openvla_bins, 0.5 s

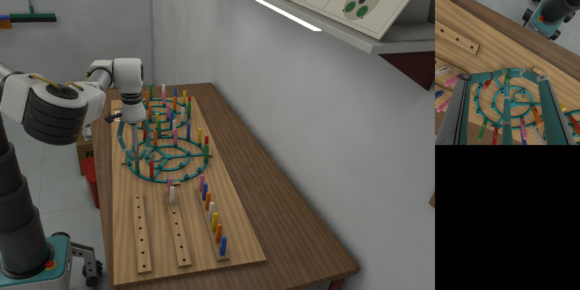R -263 42 1167, -5 85 52, -24 -52 82, 16, tips 0 -21 200, 10 4 199, -10 4 199. Base. Camera 769, 7 -84 -54

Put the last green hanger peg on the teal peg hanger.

128 124 125 128 128 128 36 128 125 128 138 131 130 118 131 130 128 128 128
